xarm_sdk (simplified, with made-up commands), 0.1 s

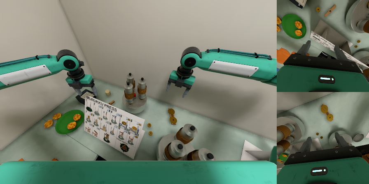R 499 -217 323, -1 0 -100, -52 -86 1, 83. L 500 297 313, -1 0 -100, -3 -100 0, 84. Base. Head 0 47. Camera 135 0 717, 68 0 -73, 0 -100 0
right.set_servo_cartesian([498.7, -217.1, 323.5, 179.7, 0.5, -31.2])
right.set_gripper_position(642)
left.set_servo_cartesian([500.2, 297.3, 312.8, -179.9, 0.3, -1.6])
left.set_gripper_position(652)
base.move(0.0, 0.0, 0.0)
head.move(-0.1, 46.9)

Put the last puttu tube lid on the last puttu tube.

finish()
